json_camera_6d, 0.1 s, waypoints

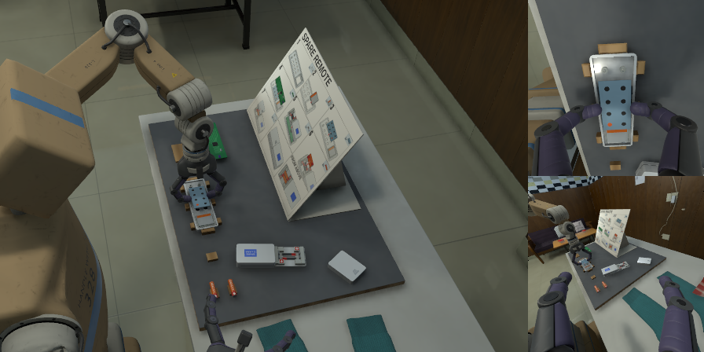R -23 244 1070, 22 -45 87, 91 41 -2, 126, tips 0 -74 146, 0 74 147. L -160 59 1556, -2 74 68, 96 -18 22, 37, tips 0 27 130, 0 -26 130. Base. Camera 2006, 5 -69 -73
{"right": {"position": [-0.023, 0.244, 1.070], "rotation": [0.344, -0.795, -0.499, 0.912, 0.410, -0.024], "gripper": 0.126, "thumb": [0.000, -0.074, 0.146], "index": [0.000, 0.074, 0.147]}, "left": {"position": [-0.160, 0.059, 1.556], "rotation": [-0.284, -0.652, 0.703, 0.959, -0.178, 0.222], "gripper": 0.037, "thumb": [0.000, 0.027, 0.130], "index": [0.000, -0.026, 0.130]}, "base": [0.000, 0.000, 0.000]}

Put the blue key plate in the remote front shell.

{"right": {"position": [-0.024, 0.244, 1.070], "rotation": [0.344, -0.796, -0.498, 0.912, 0.409, -0.024], "gripper": 0.126, "thumb": [0.000, -0.074, 0.146], "index": [0.000, 0.074, 0.147]}, "left": {"position": [-0.160, 0.058, 1.556], "rotation": [-0.285, -0.644, 0.710, 0.958, -0.173, 0.228], "gripper": 0.034, "thumb": [0.000, 0.026, 0.130], "index": [0.000, -0.025, 0.130]}, "base": [0.001, 0.000, -0.001]}
